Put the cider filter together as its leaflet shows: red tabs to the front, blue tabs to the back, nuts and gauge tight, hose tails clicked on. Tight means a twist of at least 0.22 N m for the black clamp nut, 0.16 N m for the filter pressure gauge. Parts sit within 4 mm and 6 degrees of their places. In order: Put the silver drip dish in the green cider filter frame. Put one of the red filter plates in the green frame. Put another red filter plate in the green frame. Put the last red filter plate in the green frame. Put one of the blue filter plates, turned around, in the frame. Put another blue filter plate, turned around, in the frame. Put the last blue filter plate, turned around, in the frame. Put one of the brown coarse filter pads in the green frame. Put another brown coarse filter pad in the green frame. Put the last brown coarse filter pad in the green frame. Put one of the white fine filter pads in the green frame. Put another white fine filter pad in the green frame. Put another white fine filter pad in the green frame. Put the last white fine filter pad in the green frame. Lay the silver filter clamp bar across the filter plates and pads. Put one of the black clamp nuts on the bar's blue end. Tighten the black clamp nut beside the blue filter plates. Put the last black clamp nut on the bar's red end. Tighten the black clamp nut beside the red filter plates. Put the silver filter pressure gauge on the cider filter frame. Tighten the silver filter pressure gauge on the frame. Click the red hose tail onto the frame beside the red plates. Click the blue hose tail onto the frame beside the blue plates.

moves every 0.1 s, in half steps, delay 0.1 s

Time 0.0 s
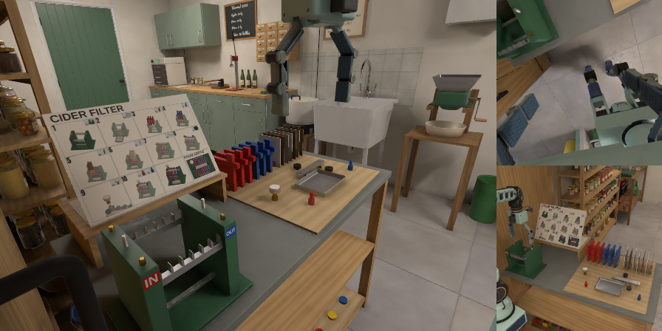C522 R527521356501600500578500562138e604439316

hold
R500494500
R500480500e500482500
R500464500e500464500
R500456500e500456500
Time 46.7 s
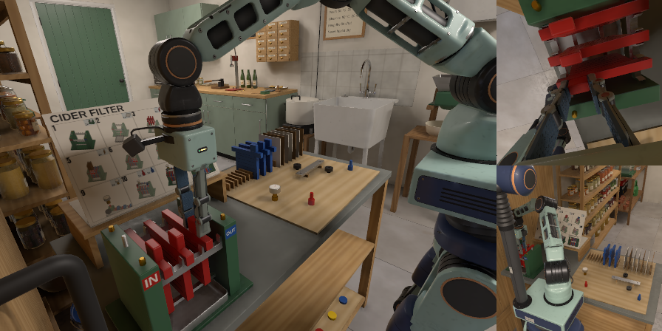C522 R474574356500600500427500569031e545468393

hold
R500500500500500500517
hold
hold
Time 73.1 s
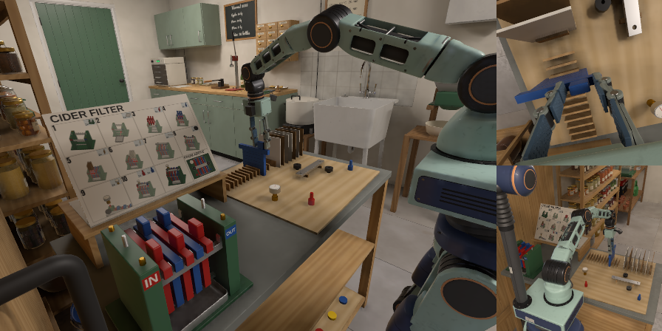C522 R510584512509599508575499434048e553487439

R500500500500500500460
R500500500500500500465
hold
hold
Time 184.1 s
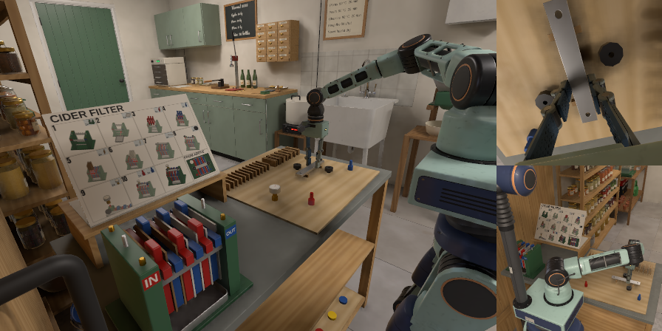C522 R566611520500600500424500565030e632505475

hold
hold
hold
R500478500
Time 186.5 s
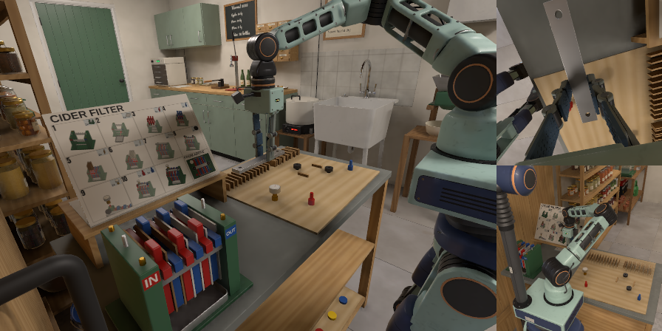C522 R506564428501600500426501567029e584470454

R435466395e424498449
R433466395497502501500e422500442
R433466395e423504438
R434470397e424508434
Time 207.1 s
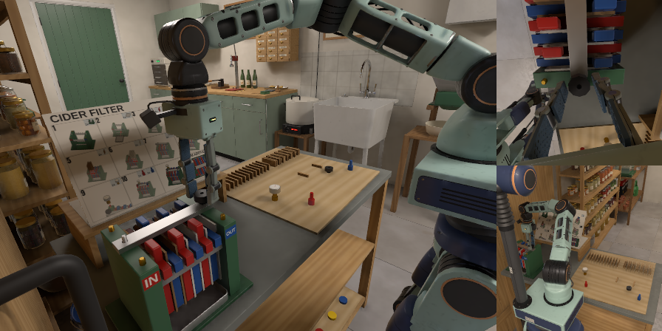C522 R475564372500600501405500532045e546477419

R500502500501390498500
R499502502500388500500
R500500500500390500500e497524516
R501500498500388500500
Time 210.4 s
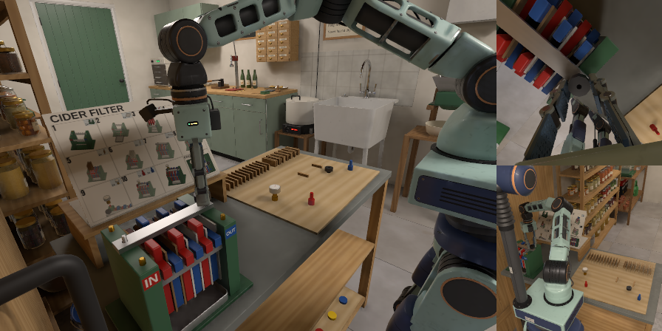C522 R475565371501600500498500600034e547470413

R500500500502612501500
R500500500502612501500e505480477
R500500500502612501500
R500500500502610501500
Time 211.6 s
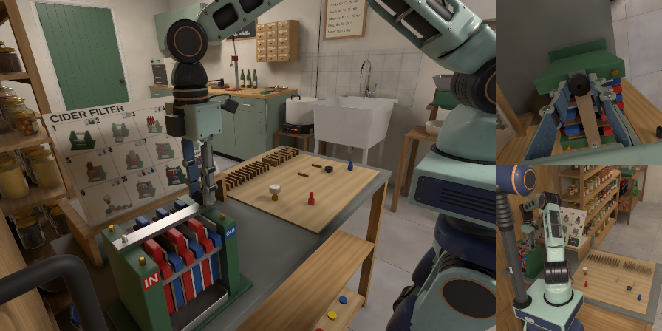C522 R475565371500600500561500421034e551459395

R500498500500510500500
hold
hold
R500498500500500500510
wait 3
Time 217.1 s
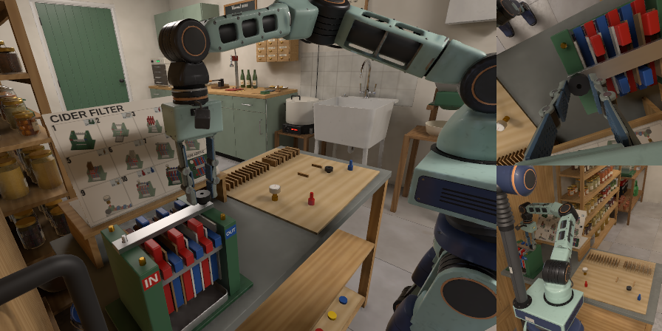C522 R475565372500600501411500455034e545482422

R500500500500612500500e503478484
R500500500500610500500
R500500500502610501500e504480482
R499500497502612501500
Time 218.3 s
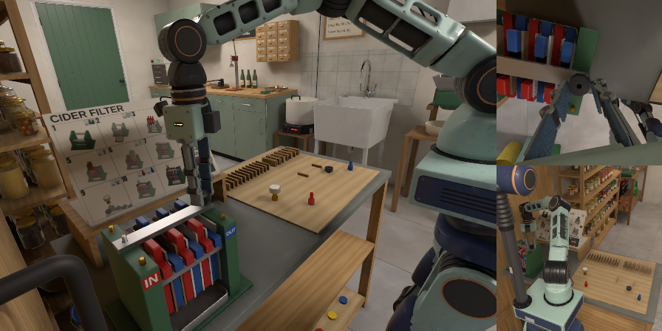C522 R475565371502600500548499588034e548468409

R498502499502612501500e505482477
R498502499502610501500
R500502500502610501500
R500502500502610501500
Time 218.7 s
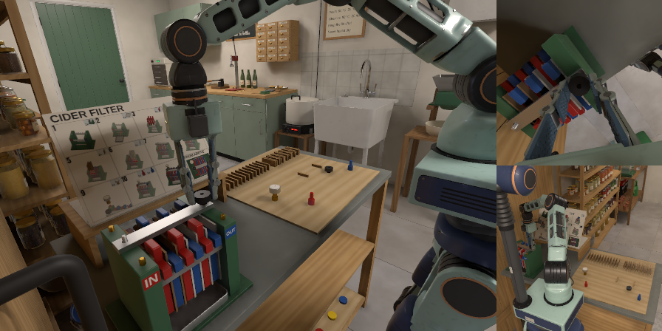C522 R475565371501600500598499522034e549463404

R500502500500610500500e506486475
R500502500500614500500
R500502500502614501500
R500502500502612501500
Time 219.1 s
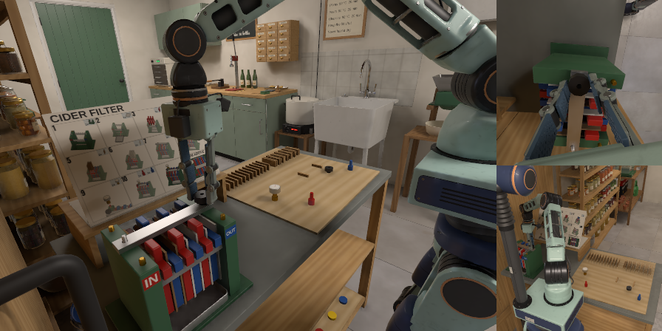C522 R475565371500600499581499442034e551460397

R500502500502588501500
R500502500502542501500
R500502500502510501500
hold
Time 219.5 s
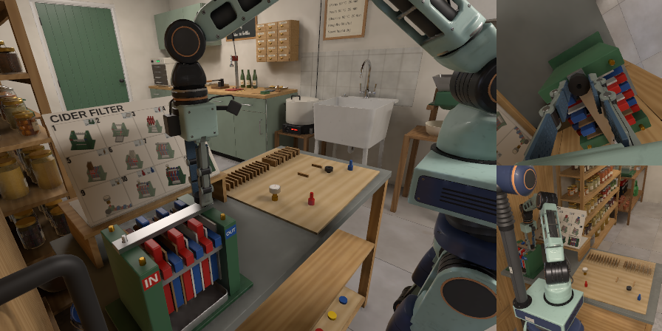C522 R475565371500600500552500415034e551459394

hold
R500502500500498500510
hold
R500500500502500501500
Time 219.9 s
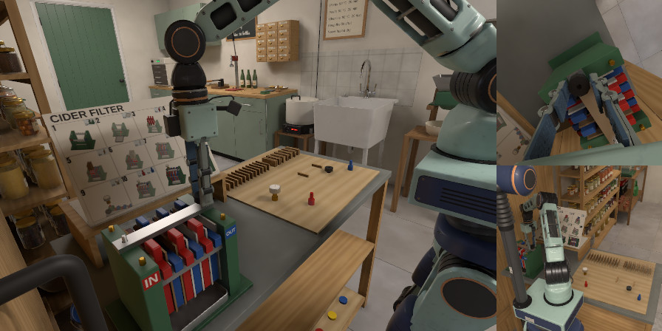C522 R475565371501600499552499415045e551459394

hold
R500498500500474500500
R500500500500430500500
R500500500500400500500
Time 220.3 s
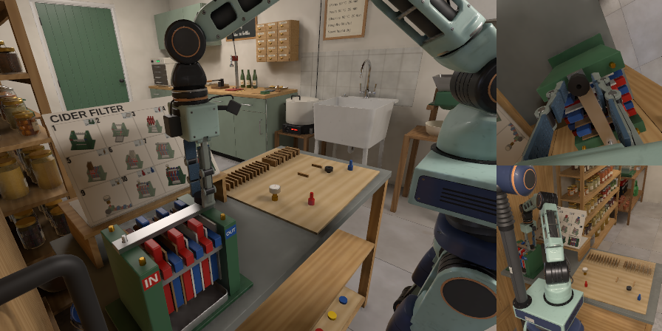C522 R475565371500600500571500430045e551459395

R500500500500388500500e494514532
R500500500500388500500
R499500502500388500500
R500498500501388498500e493518529
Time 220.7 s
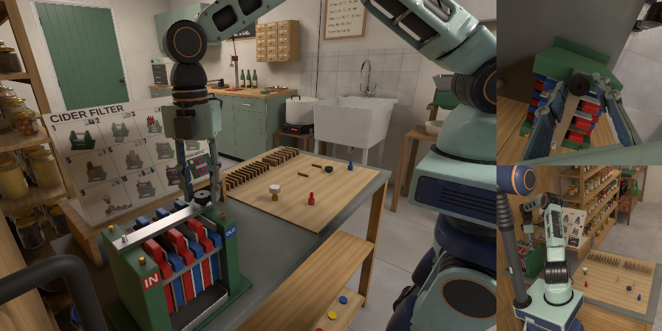C522 R475565371500600500600500507045e550462401

R500500500501390498500
R499502502500388500500
R500500500498388499500
R500500500501386498500e491524529
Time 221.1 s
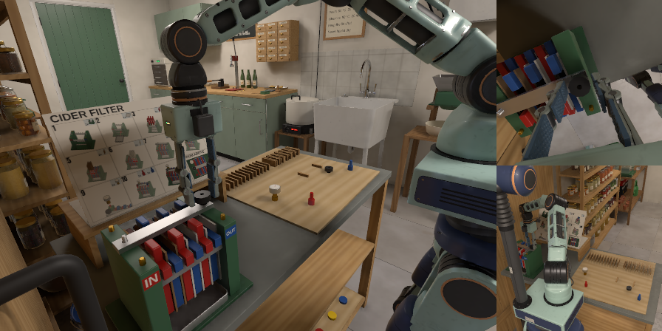C522 R475565371501600500561499579045e549466407

R499500502501388498500
R500502500500390500500
R501500498500388500500
R500500500500390500500e493524523
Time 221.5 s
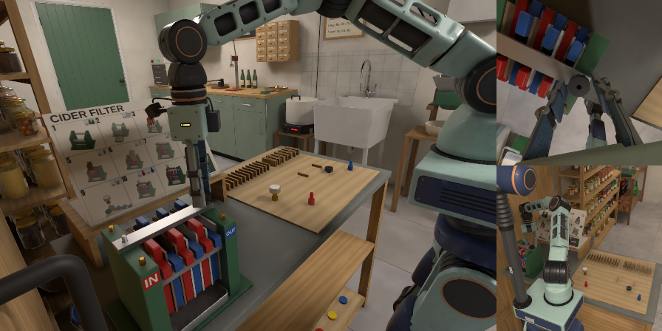C522 R475565371501600501481499598045e547470412

R499500502501390498500
R499500502501388498500
R501500498500388500500e493524521
R501500498500388500500
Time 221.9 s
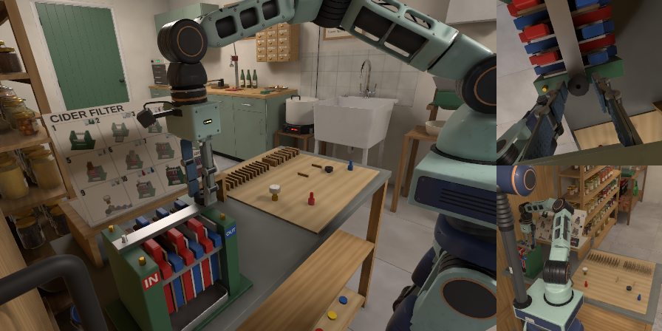C522 R475565371501600501414500551045e546475417

R499502502500390500500
R500500500500390500500e494524519
R500500500501388498500
R500500500501388498500
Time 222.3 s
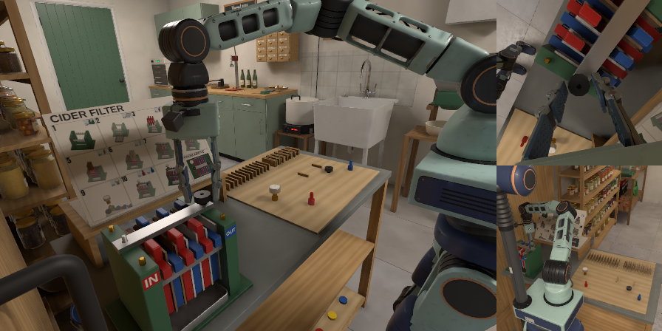C522 R475565372500600501405501470045e545480421

R500500500500388500500e495524515
R500500500500388500500
R499502502498388499500
R500500500500416500500
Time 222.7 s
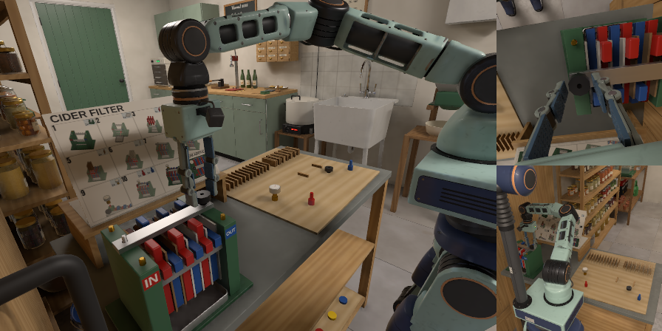C522 R474565372500600500460500408045e544485424

R500500500500460500500
R501500498
hold
R500500500500500500500
R500500500
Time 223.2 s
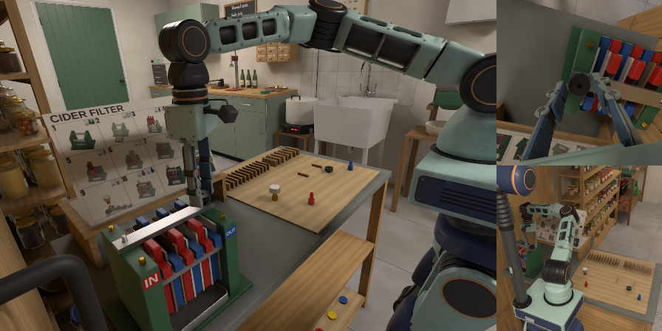C522 R475565372500600500477500403045e544485424

hold
R500500500500500500460
R500500500500500500460
R500500500500500500460
R500500500500500500464
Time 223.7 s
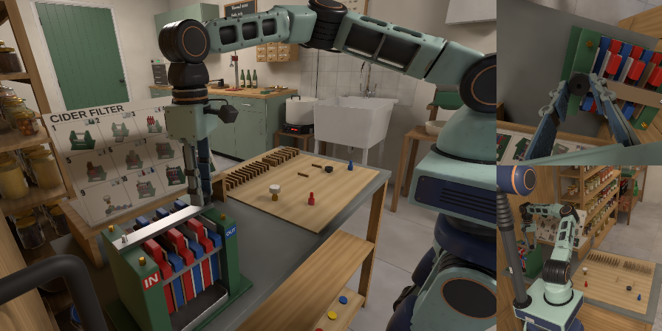C522 R474565372500600500477500403035e544485424

hold
hold
R500500500500526500500e500500500
R500500500500570500500
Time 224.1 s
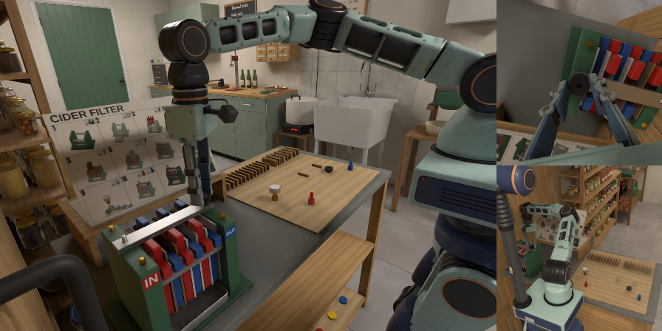C522 R474565372500600500470500405034e544485424

R500500500500600500500e503484490
R500500500500610500500
R500500500500612500500
R500500500502610501500e502480486
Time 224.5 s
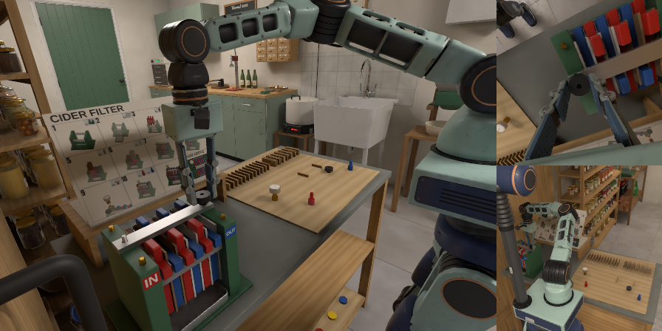C522 R475565372500600501411500455034e545481421

R500500500502614501500
R500500500500612500500
R498500499500612500500
R498500499500612500500e504482482
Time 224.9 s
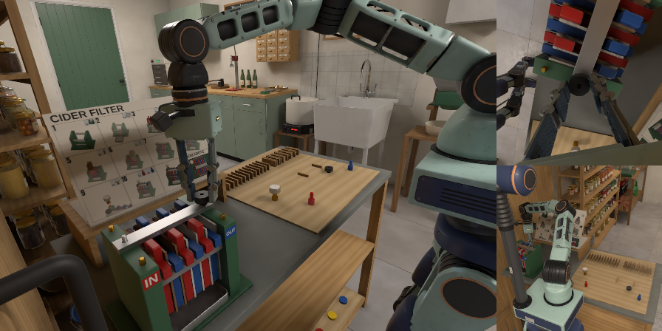C522 R475565372501600501407500537034e546476418

R498500499500614500500
R498500499500612500500
R498500499500610500500e504480480
R498502499500610500500
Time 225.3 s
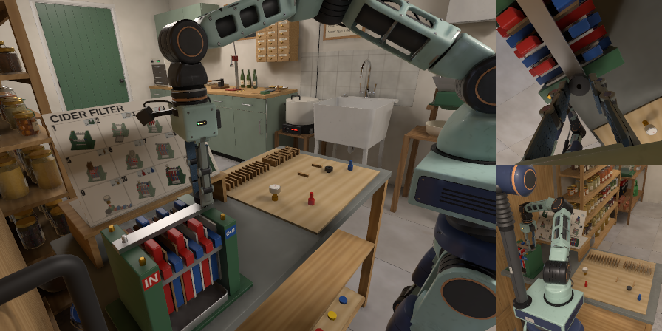C522 R475565372501600501467500594034e547471413

R498502499502610501500e504482480
R498502499502614501500
R498502499502610501500
R498502499502610501500
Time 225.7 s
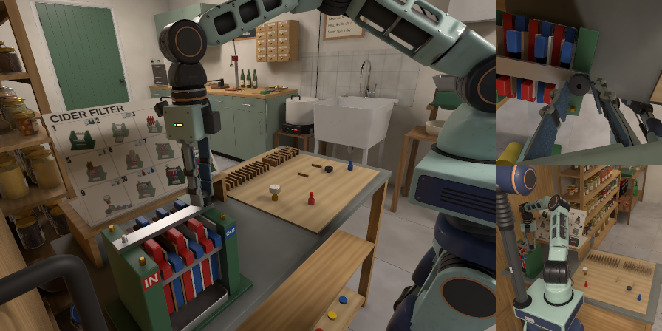C522 R475565371502600500548499588034e548467408

R498502499502612501500e506484475
R498502499502612501500
R498502499502612501500
R498502499502612501500
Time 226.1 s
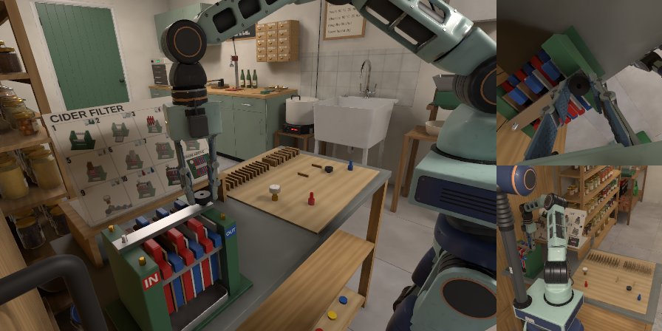C522 R475565371501600499597499523034e550463403

R500502500502614501500e507486473
R500502500502610501500
R500502500500612500500
R500502500500610500500
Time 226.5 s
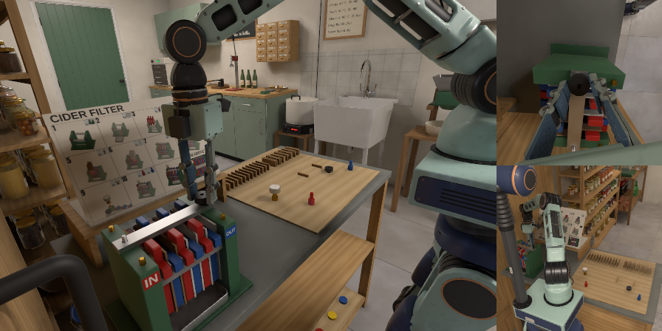C522 R475565371500600500581499442034e551460397

R500502500500586500500
R500502500502542501500
hold
hold
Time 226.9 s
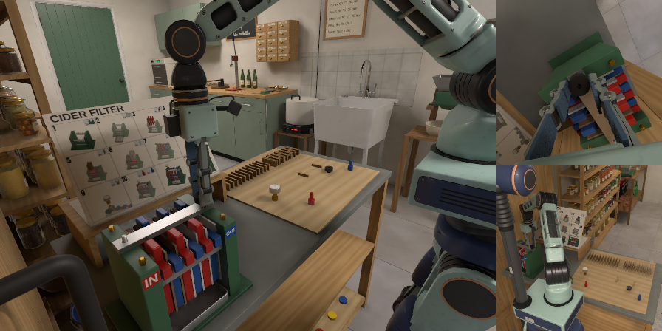C522 R475565371500600500552500415034e552459393

R500502500500498500510
hold
hold
R500500500502500501500
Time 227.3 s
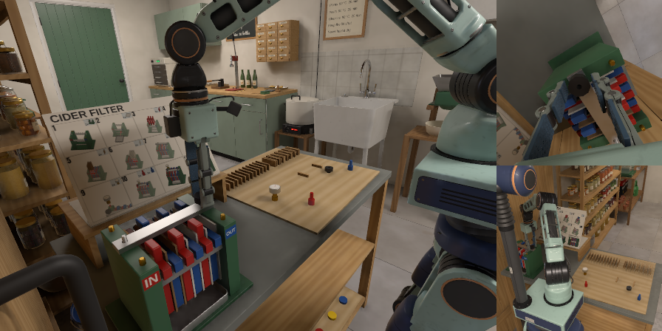C522 R475566371500600499553499415045e551459393

R500498500502492501500
R500498500500452500500
R500500500500410500500
R500500500500392500500
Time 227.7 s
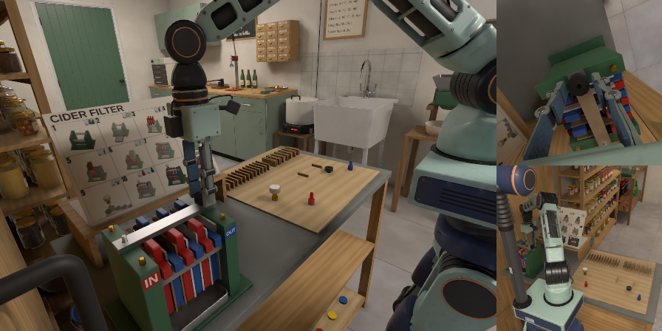C522 R475565371500600500578500438045e551460395

R500500500501388498500
R500500500501386498500e492516533
R500500500500386500500
R499500502498386499500
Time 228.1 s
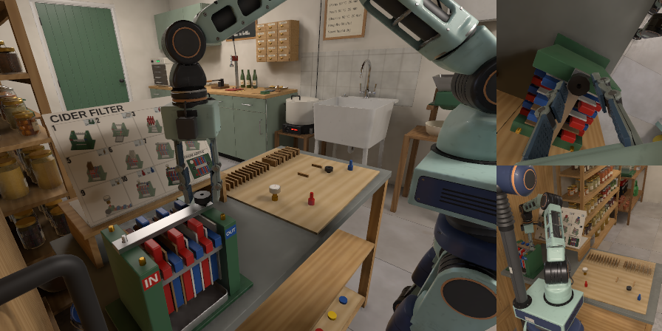C522 R475565371501600500598499519045e550462401

R500500500500388500500
R499500502500386500500e493520529
R500500500501386498500
R499500502501388498500
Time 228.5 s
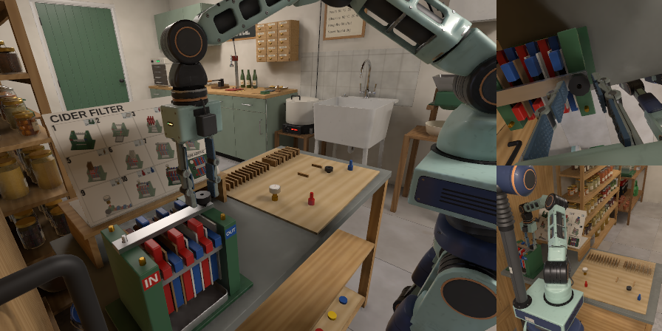C522 R475565372501600501550499586045e549466407

R501500498500388500500e493520527
R501500498498386499500
R499502502501386498500
R499500502500388500500
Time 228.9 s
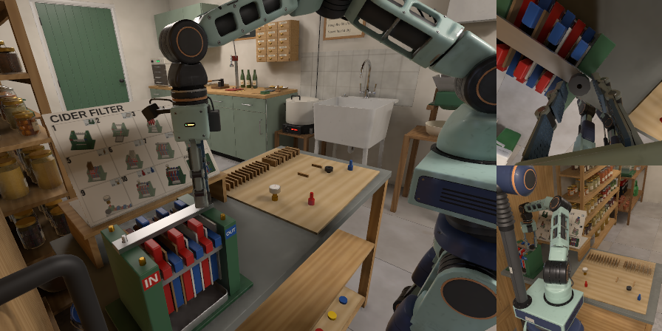C522 R475565372501600501468499595045e547471412

R501500498500386500500e495524523
R500500500500386500500
R500502500501388498500
R500500500500388500500e493524521
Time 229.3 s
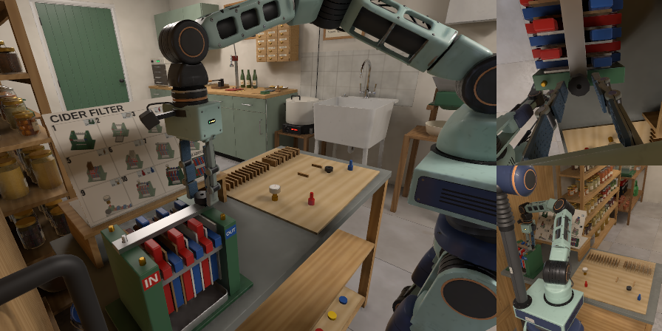C522 R475565371501600501407500537045e546475417

R499500502500388500500
R499500502500388500500
R498500499500396500500e495522515
R501500498500434500500
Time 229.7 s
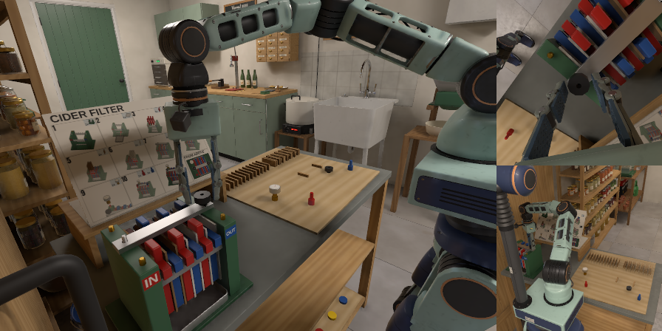C522 R474565372500600501410500456045e545480421

hold
hold
R500500500500500500500
hold
hold
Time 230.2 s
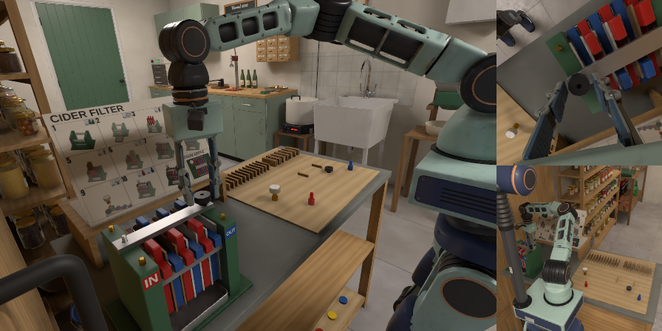C522 R474565372500600501415500447045e545481422

R500500500500500500460
R500500500500500500460
R500500500500500500460
R500500500500500500464
hold
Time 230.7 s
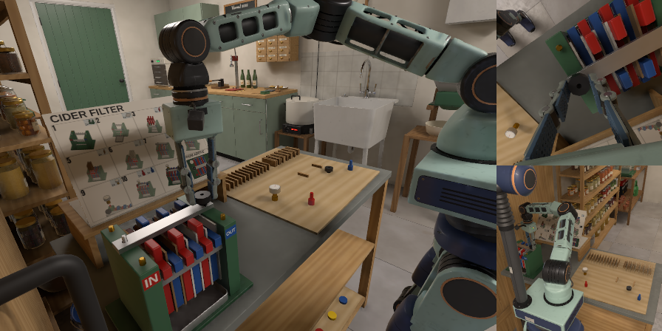C522 R474565372500600501415500447035e545481422

hold
R500500500500508500500
R500500500500546500500
R500502500500586500500
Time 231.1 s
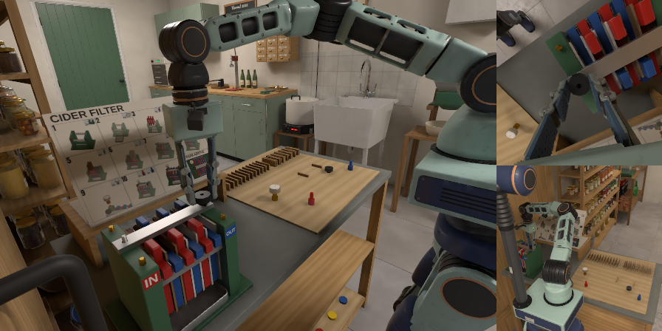C522 R475565372500600501411500454034e545480421

R500502500500604500500e503482484
R500502500500608500500
R500502500500606500500e503482484
R498502499500610500500
